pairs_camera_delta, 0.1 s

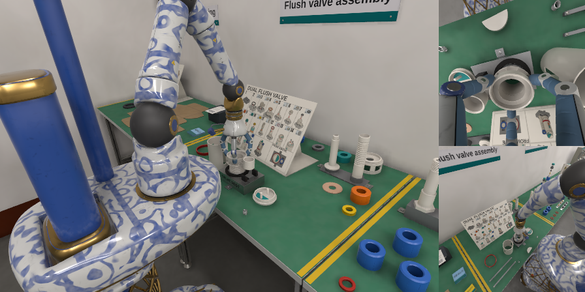R 62 36 996, 6 91 42, 14 -42 90, 68, tips 0 -40 144, 35 20 145, -40 22 146. Base. Camera 593, -8 -89 -45

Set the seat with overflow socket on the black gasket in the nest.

position x=+0 y=+2 z=+1 grip=-15 thumb thumb_x=+0 thumb_y=+26 thumb_z=-9 index index_x=-32 index_y=-18 index_z=-13 middle middle_x=+35 middle_y=-23 middle_z=-15 | base forward=+0 left=+0 turn_left=+0.0
